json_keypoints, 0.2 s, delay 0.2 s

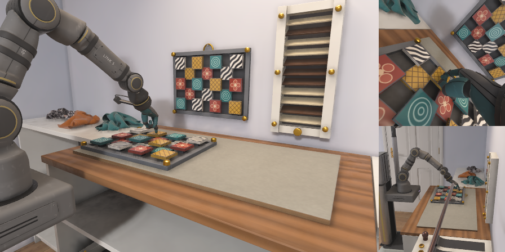R 550 8 50, -6 0 -100, 100 0 -6, 0, tips 28 66 79, 24 90 103, 5 34 54. Base. Camera -126 -616 270, 82 54 -21, 55 -84 -1
{"arm": {"points": [557.5, 7.3, 169.5, 540.2, 7.8, 50.3, 560.2, 7.8, 49.1], "thumb": [27.6, 66.0, 79.0], "index": [24.4, 89.8, 103.0], "middle": [4.6, 33.7, 54.1]}, "base": [0.0, 0.0, 0.000]}

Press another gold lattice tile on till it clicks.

{"arm": {"points": [562.0, -71.1, 184.0, 539.9, -71.4, 65.7, 559.8, -71.5, 63.6], "thumb": [27.7, 66.2, 79.4], "index": [23.9, 93.9, 101.3], "middle": [4.6, 33.3, 54.4]}, "base": [0.4, 0.0, 0.000]}
